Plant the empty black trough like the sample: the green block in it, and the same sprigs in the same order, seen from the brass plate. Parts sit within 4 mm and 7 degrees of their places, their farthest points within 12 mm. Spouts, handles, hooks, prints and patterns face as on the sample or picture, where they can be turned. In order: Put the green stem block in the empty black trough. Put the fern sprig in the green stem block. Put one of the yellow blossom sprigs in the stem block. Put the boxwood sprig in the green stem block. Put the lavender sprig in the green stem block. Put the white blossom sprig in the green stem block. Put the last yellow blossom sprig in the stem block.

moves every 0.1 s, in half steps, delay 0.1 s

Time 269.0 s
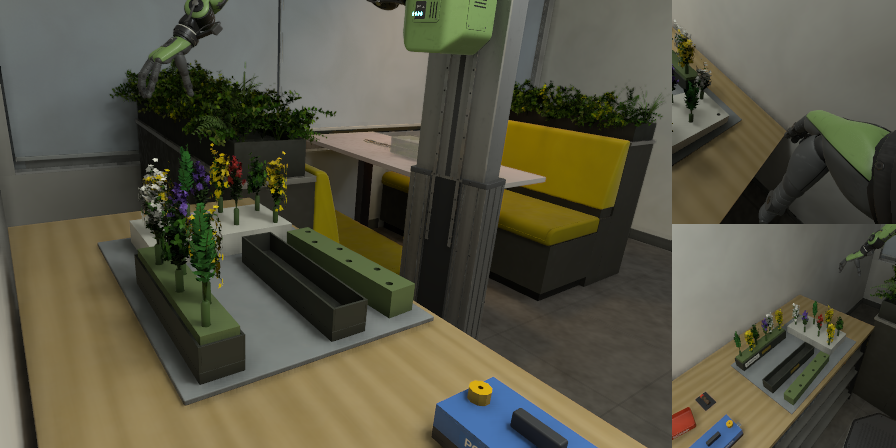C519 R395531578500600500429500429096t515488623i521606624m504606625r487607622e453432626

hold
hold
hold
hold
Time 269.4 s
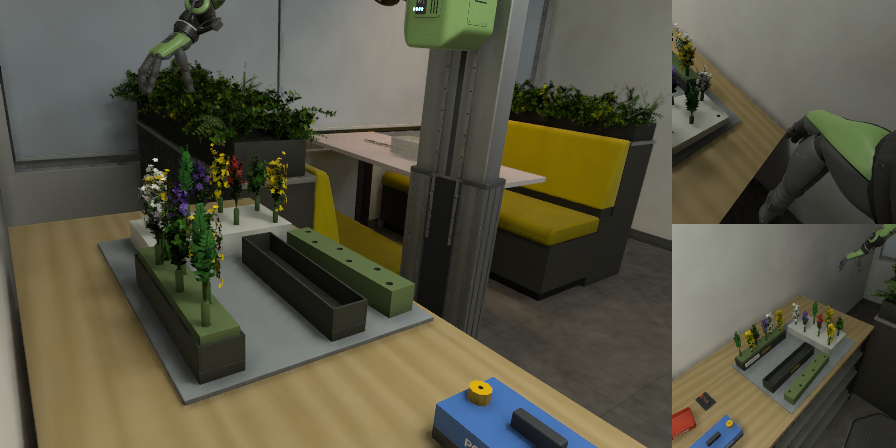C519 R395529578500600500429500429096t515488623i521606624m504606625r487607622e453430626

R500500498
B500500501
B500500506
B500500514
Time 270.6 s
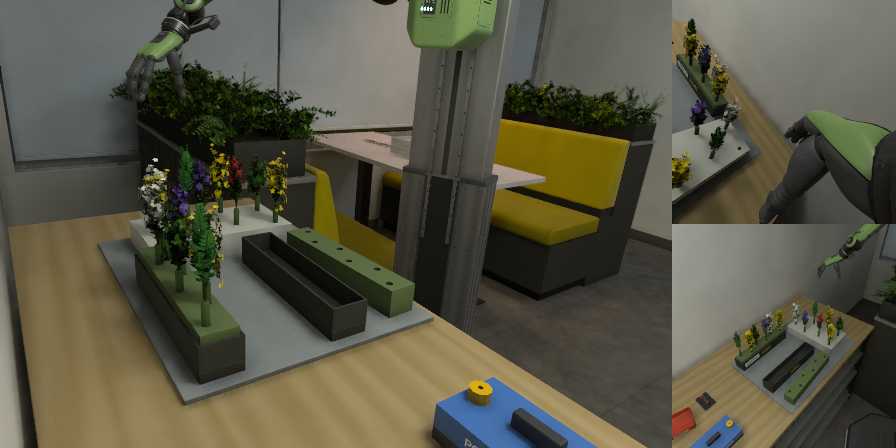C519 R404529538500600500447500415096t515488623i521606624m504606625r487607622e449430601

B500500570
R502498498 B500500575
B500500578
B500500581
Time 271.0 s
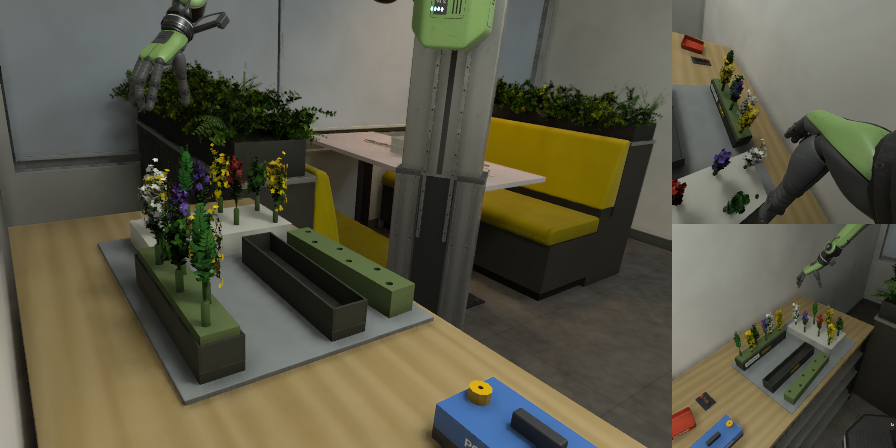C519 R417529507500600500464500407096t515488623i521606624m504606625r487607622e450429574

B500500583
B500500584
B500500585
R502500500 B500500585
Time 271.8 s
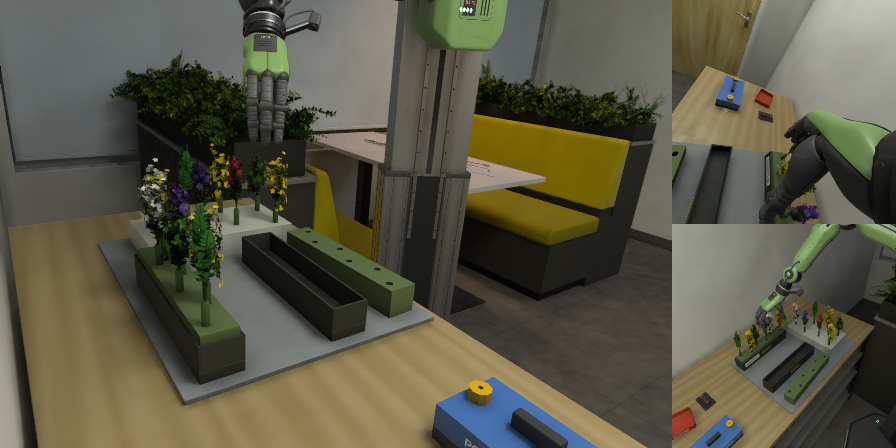C519 R483529439500600500516500401096t515488623i521606624m504606625r487607622e475429517

B500500575
B500500571
B500500567
B500500562
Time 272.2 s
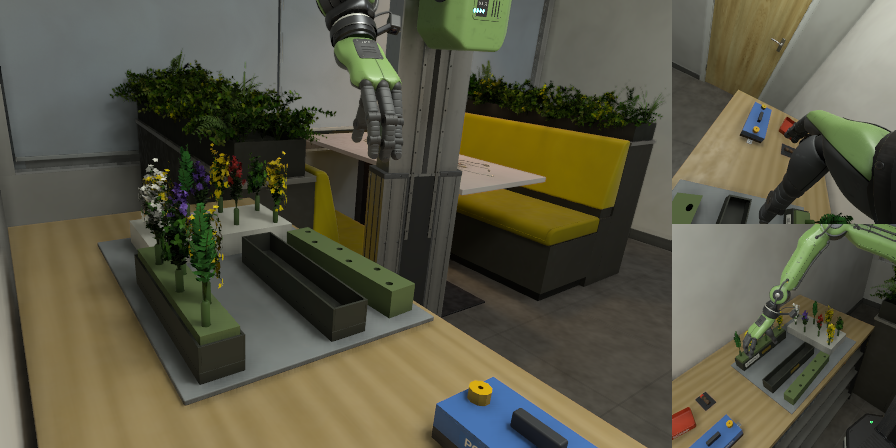C519 R519529422500600500537500407096t515488623i521606624m504606625r487607622e495429496

B500500556
B500500549
R498500502 B500500543
B500500537
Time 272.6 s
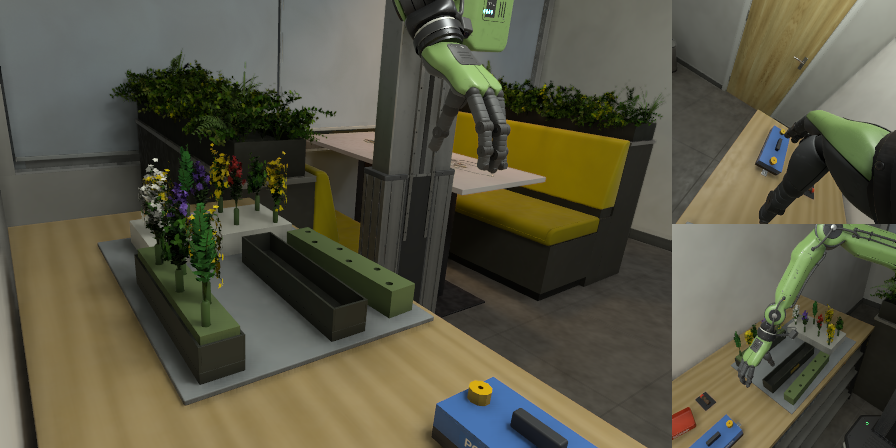C519 R548529415500600500552500414096t515488623i521606624m504606625r487607622e513429484

B500500530
R498498500 B500500522
B500500514
R496500501 B500500507
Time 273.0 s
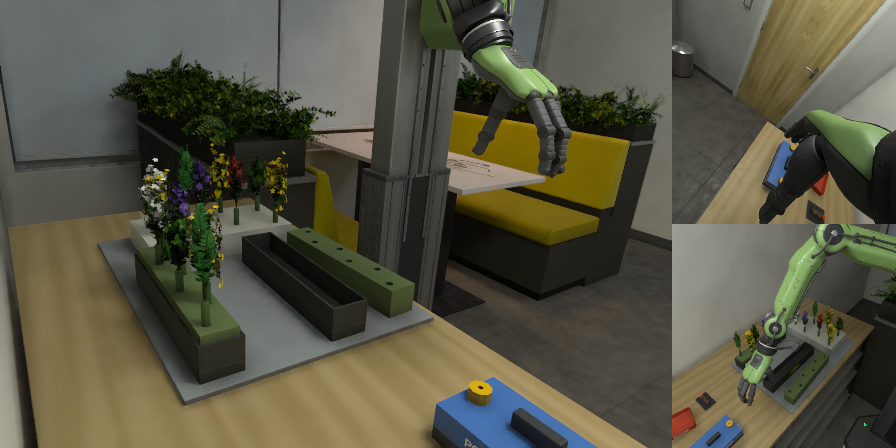C519 R562529414500600500558500419096t515488623i521606624m504606625r487607622e523430478

B504500502
B513500500
B524500499
B535500499
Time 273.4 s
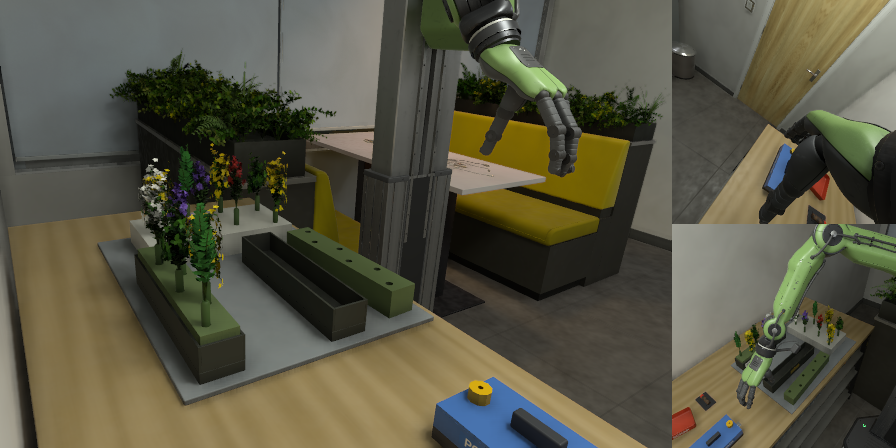C519 R564529413500600500559500419096t515488623i521606624m504606625r487607622e525430476

B546500499
B554500500
B560500500
B564500500
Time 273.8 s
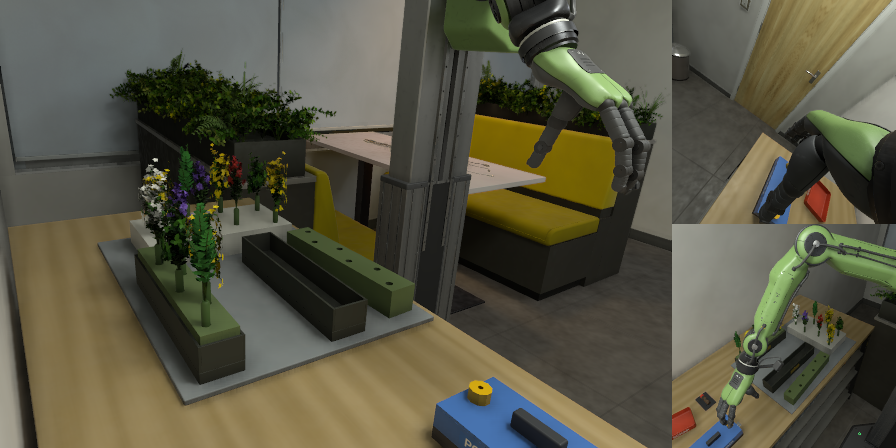C519 R577529395500600500559500419096t515488623i521606624m504606625r487607622e536430461

B567500499
R502500498 B567500499
B565500499
B561500500
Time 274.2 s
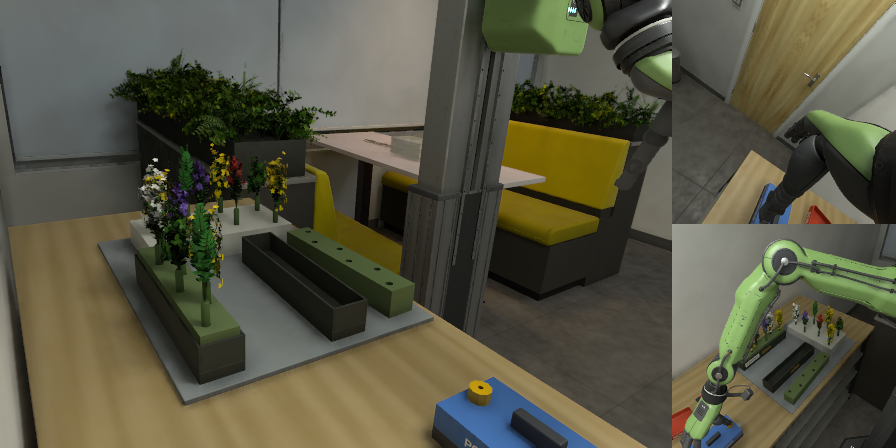C519 R593529371500600500559500419096t515488623i521606624m504606625r487607622e553430439

B554500500
B546500500
B537500500
B526500500
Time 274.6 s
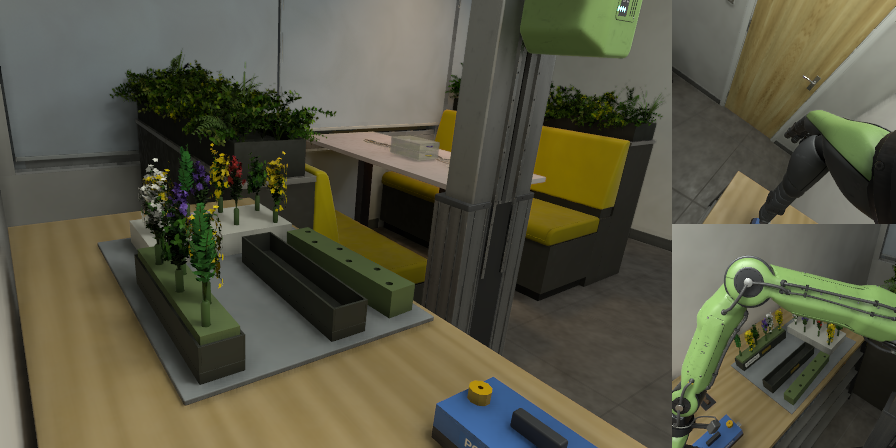C519 R607530353500600500559500419096t515488623i521606624m504606625r487607622e567430419

B514500500
B505500498
B500500493
B499500486
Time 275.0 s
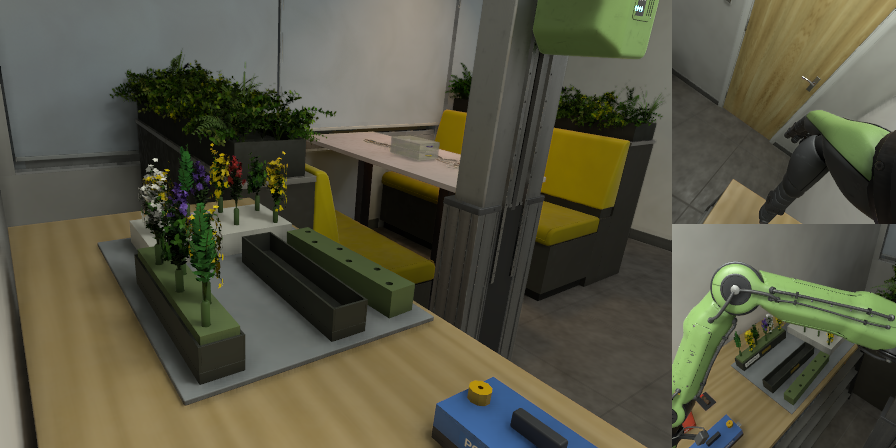C519 R609530349500600500559500419096t515488623i521606624m504606625r487607622e571430413

B500500478
R498502498 B500500470
B500500462
B500500455
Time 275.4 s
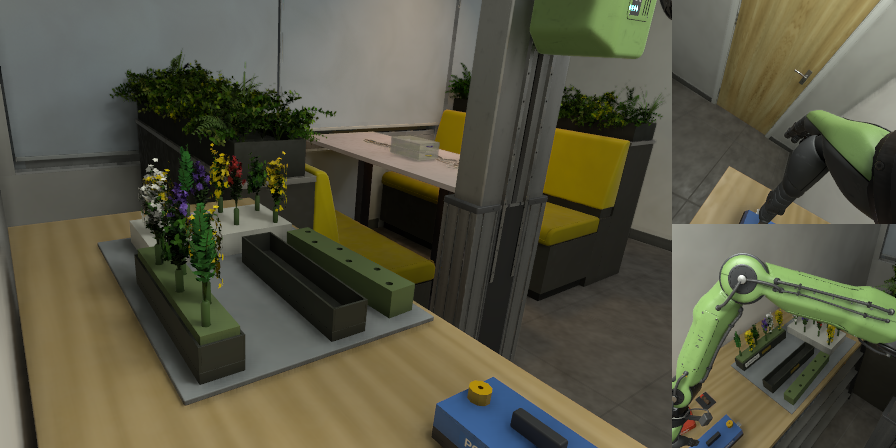C519 R596530350500600500553500415096t515488623i521606624m504606625r487607622e564430417

R497498504 B500500448
R497498504 B500500442
B500500437
R500500500 B500500433
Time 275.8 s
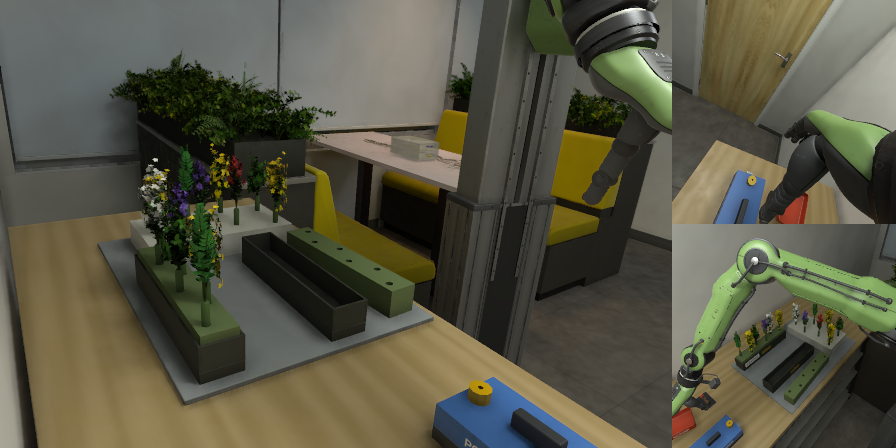C519 R567530357500600500538500408096t515488623i521606624m504606625r487607622e547430427

B500500428
B500500424
B500500420
B500500418
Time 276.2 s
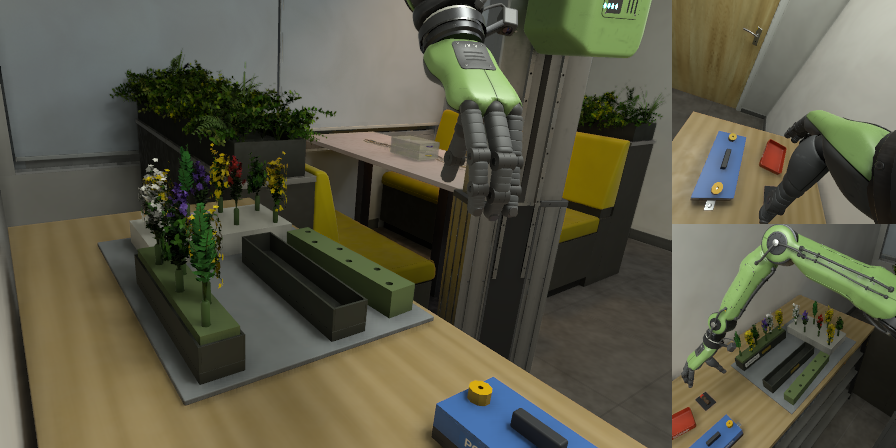C519 R531530373500600500517500401096t515488623i521606624m504606625r487607622e527430445

R500500502 B500500416
B500500416
B500500416
B500500416
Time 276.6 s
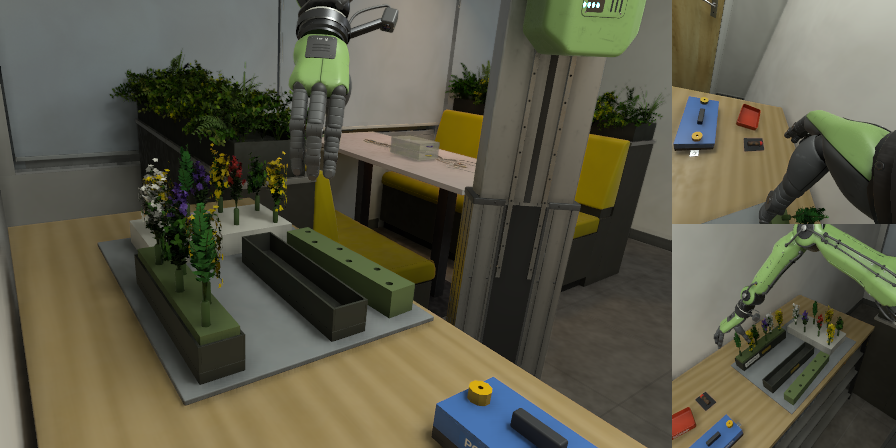C519 R495530401500600500492500400096t515488623i521606624m504606625r487607622e509430471

B500500417
B500500419
B500500422
B500500426
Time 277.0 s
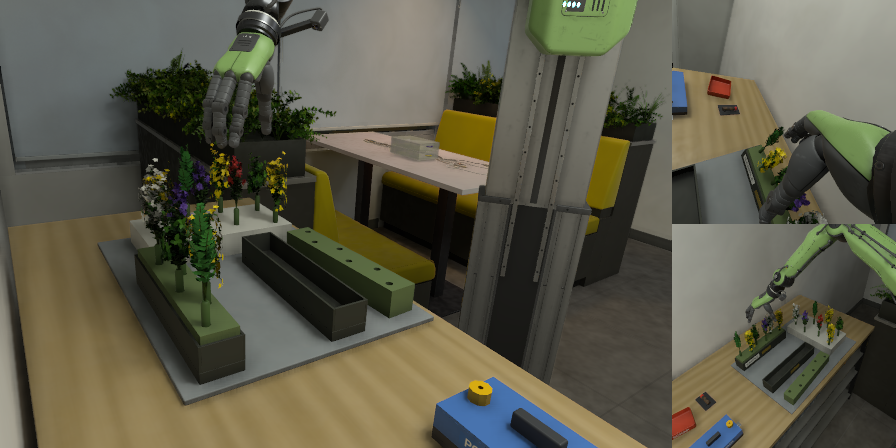C519 R468530436500600500468500405096t515488623i521606624m504606625r487607622e499430501

B500500431
B500500435
B500500441
B500500447
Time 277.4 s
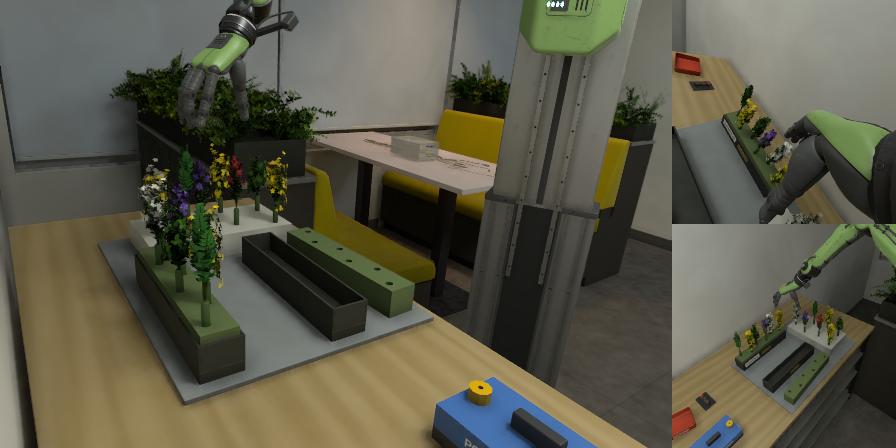C519 R452530469500600500450500414096t515488623i521606624m504606625r487607622e495430527

R501500496 B500500454
B500500460
R501500496 B500500467
B500500475
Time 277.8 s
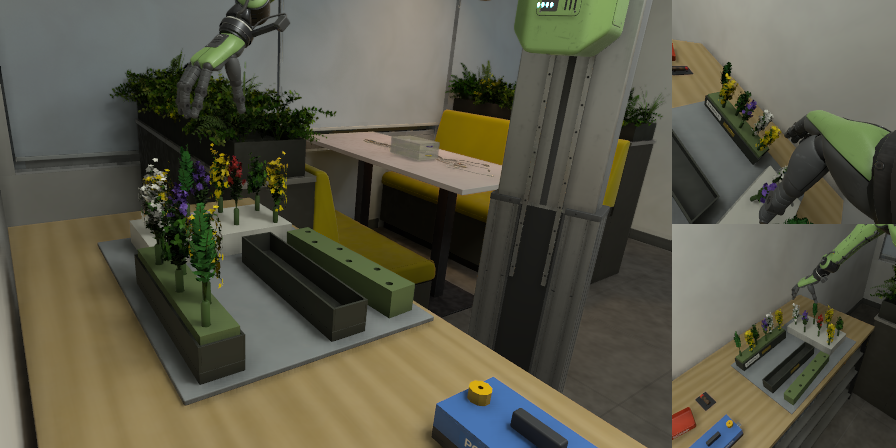C519 R445530492500600500439500421096t515488623i521606624m504606625r487607622e496430545

R502500498 B500500484
R503498496 B500500491
hold
hold
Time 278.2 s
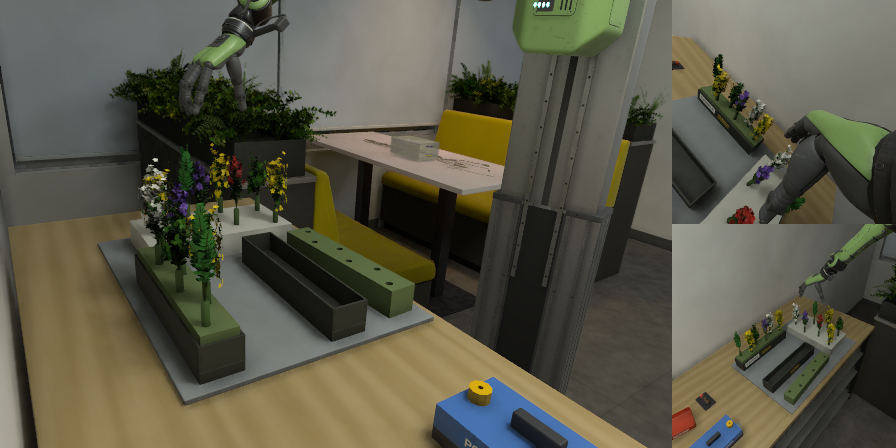C519 R444529500500600500435500424096t515488623i521606624m504606625r487607622e498430552

hold
hold
R500500500
hold
hold
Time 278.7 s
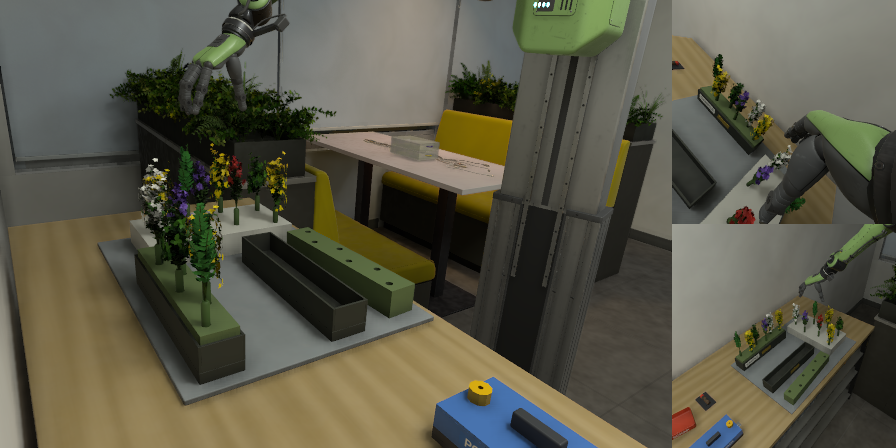C519 R444529499500600500435500424096t515488623i521606624m504606625r487607622e498430552

hold
Ri501500500r500492501
Ri502500500m501500500r500462496
Rm502500500r502437471
Ri502500500m502500500r502448450
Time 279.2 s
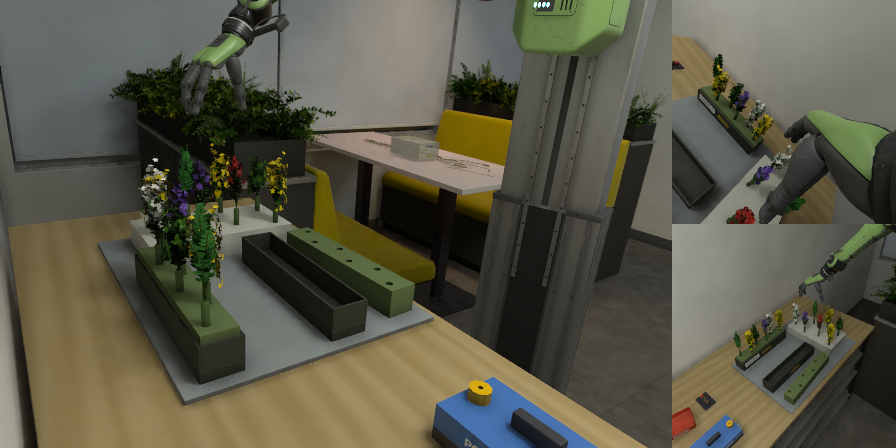C519 R444529499500600500435500424096t515488623i523605624m505606625r487579621e498430552

Rr503474455
Rr501496474
hold
Rr500501495
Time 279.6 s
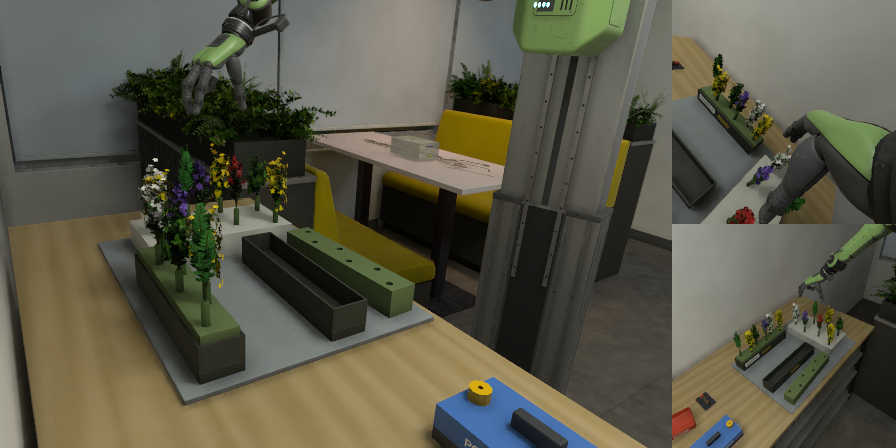C519 R444529499500600500435500424096t515488623i524605624m506606625r490540569e498430552

R508500501498500502500t500508501i500489501m500492500
R523500506493498505500t500512501i500485501m500488500r500500499
R544502516484498507500t500513501i500487500m500488500
R562506526476500510500t500512500i500496500m500488500
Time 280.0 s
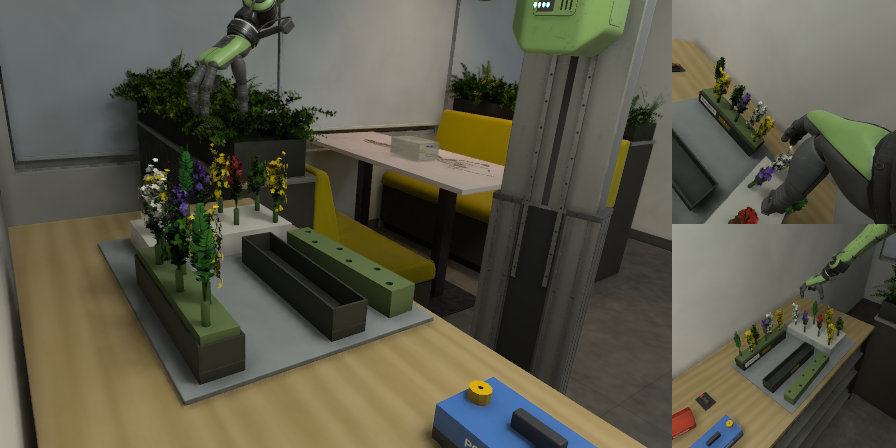C519 R447530500498600496436496423082t515497624i524592626m506597625r490540566e498430555

R570512527469504513500t500506500i500495500m500495500
R569518523467508512500t500505500m500495500
R563524512470510511500t500504500i500497500m500499500
R557530498472512509500t500512500i499495500m500494499r500500498
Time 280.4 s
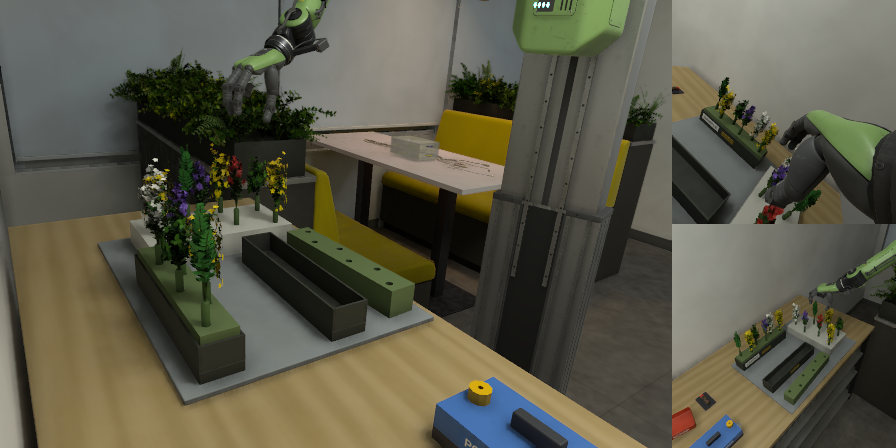C519 R461532504488596475434473429066t515506624i524586625m506588625r490540566e504445584

R553536489476516508500t500503500i500498500m500498500r500500499
R550542483480518507500t500497500i500501500r500500501
R549548479485518505500r500500501
R550556473489520502500
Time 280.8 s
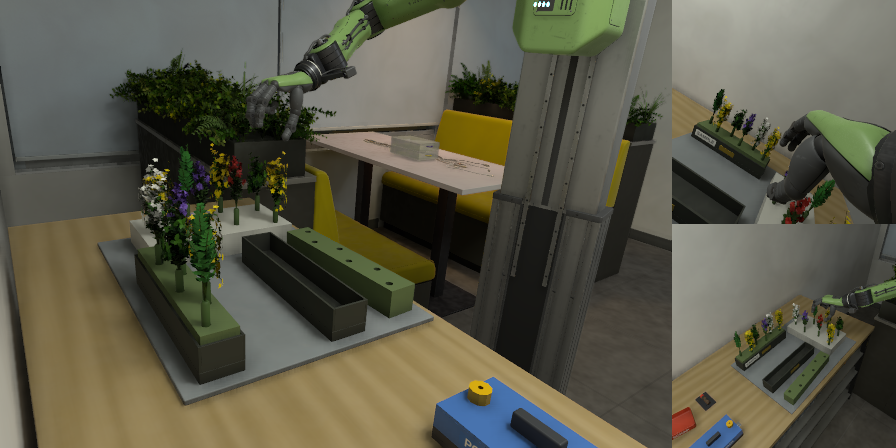C519 R472540501478590462429459443061t515510624i524585625m506586625r490540566e520480600

R554564463496520499500
R557572456505518495500
R560576452512514490500
R562580452517508487500
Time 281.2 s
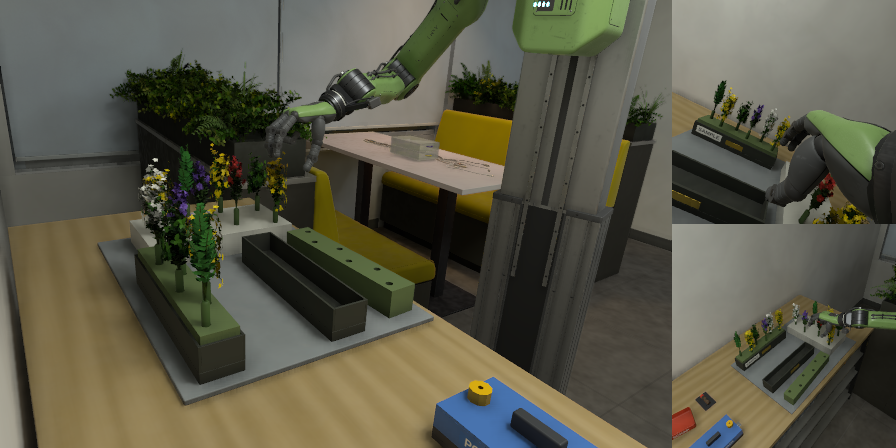C519 R482554493475590465421460454064t515507624i524586625m506586625r490540566e543516591

R564580453521500486500
R563580457525494484500
R563578457528490483500
R563576457530486483500
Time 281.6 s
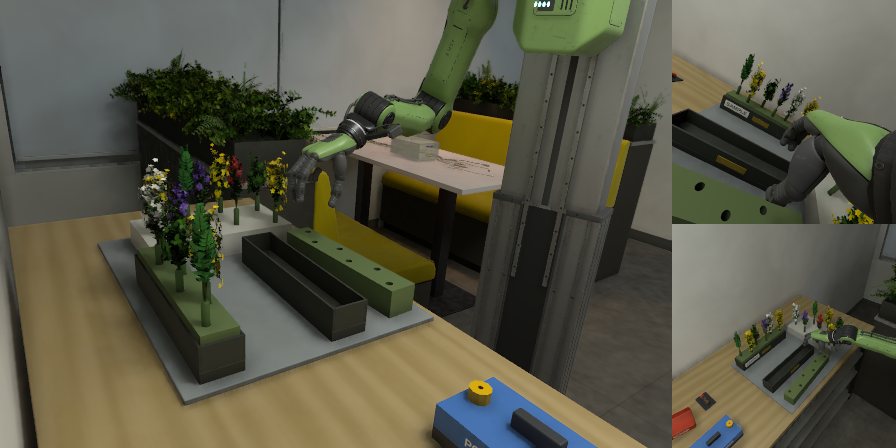C519 R496571484485597480418477448064t515507624i524586625m506586625r490540566e562534571

R558570460527482485500
R551562465523480486500
R540546473516484489500
R524528482509490494500
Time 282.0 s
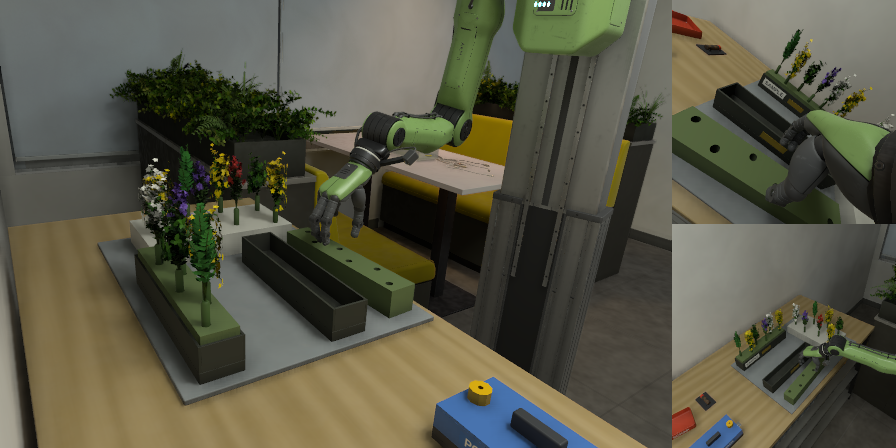C519 R507585476498600497424497435064t515507624i524586625m506586625r490540566e571539554

R512514490505494497500
hold
hold
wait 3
R498508500
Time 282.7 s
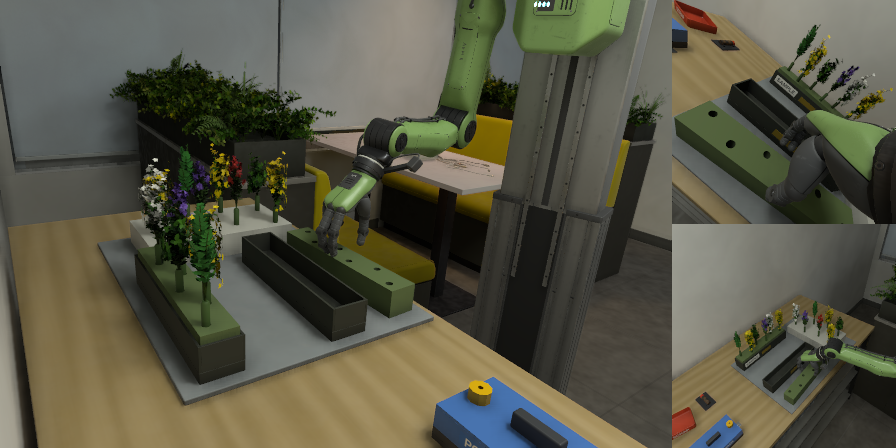C519 R510588474500600500426500433064t515507624i524586625m506586625r490540566e572540549

R498516500
R498520500
R500522500
R500522500
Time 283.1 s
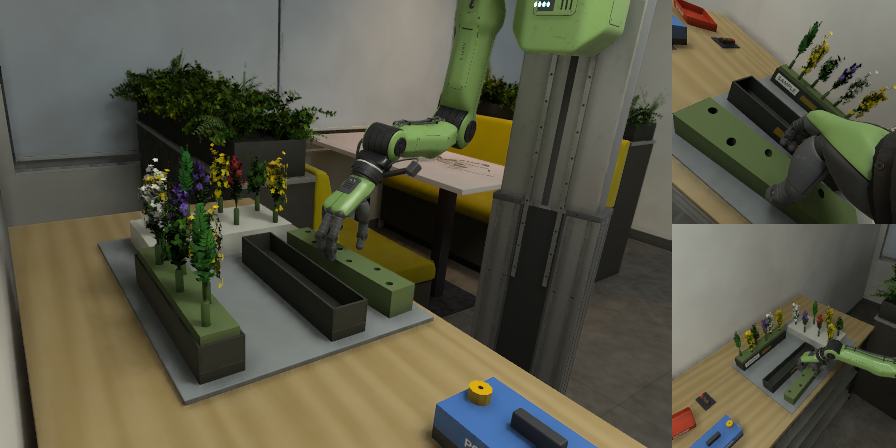C519 R509591474500600500426500433064t515507624i524586625m506586625r490540566e572540549

R500520500
R500510500
hold
hold
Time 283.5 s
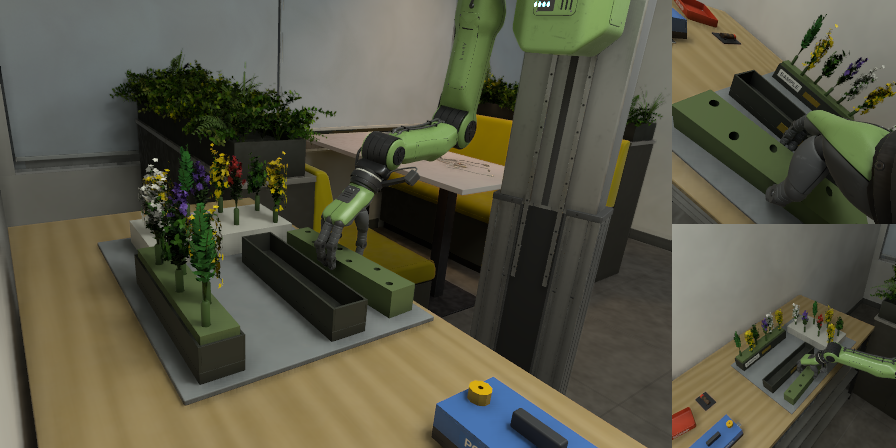C519 R509595474500600500426500433064t515507624i524586625m506586625r490540566e572540549

Rt500505500i500495500m500495500
hold
Rt500505500i500495500m500495500
Rt500499500i500495500m500495500
Rt500499500i500495500m500495500
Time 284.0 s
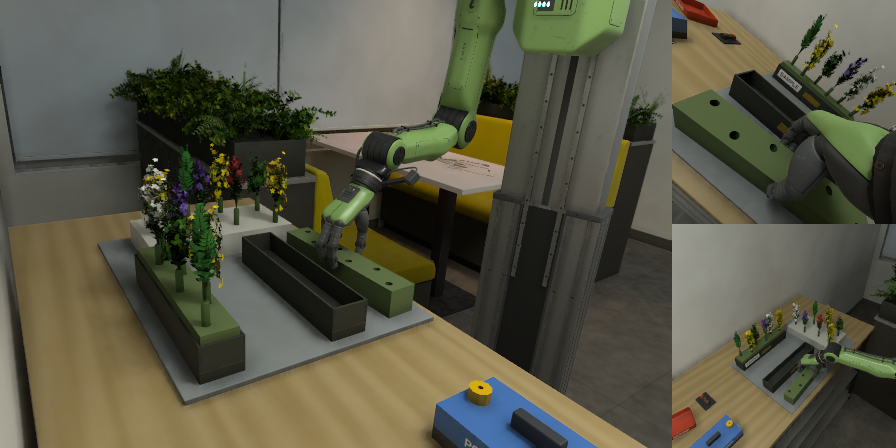C519 R509595474500600500426500433055t515511624i524582625m506581625r490540566e572540549

Ri500501500m500495500
Ri500502500m500495500
Rt500505500i500498500m500499500
Rt500510500i500494500m500498499r500500498
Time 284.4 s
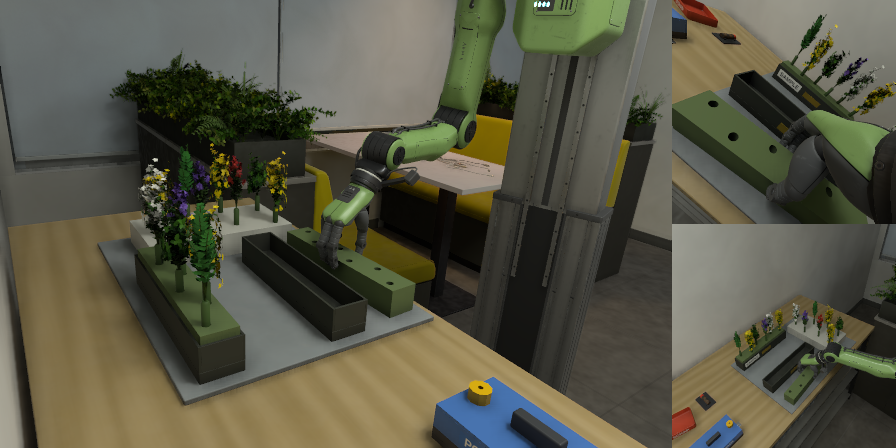C519 R509595474500600500426500433055t515509624i524581626m506577626r490540566e572540549

Rt501514499i499493499m500496498r500500497
Rm500495498r500500497
Ri499493499m500493499r500500497
Rm500493499r500500497
Rr500500497
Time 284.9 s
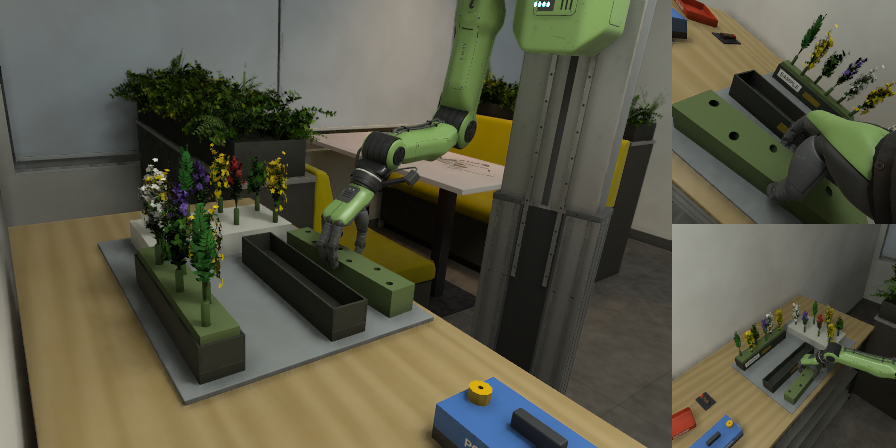C519 R509595474500600500426500433052t515512625i523579625m506577625r490540562e572540549

hold
Rr500501497
hold
R500492500
